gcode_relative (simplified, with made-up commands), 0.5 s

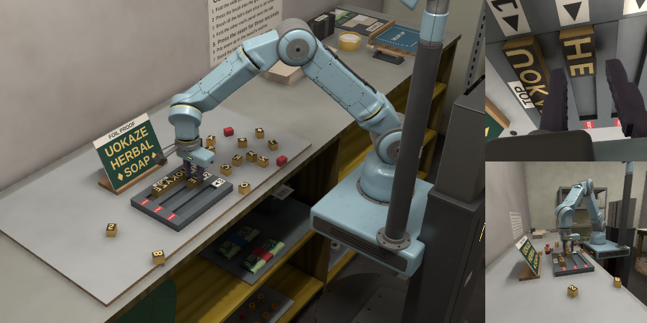R 468 390 72, 0 0 -100, -100 -4 0, 32. Camera -496 1366 1064, 51 -64 -57, -78 -62 0

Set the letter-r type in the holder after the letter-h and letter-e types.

G91 G1 X-9.0 Y-53.2 Z3.6 A0.2 B-0.3 C31.5 S32.5
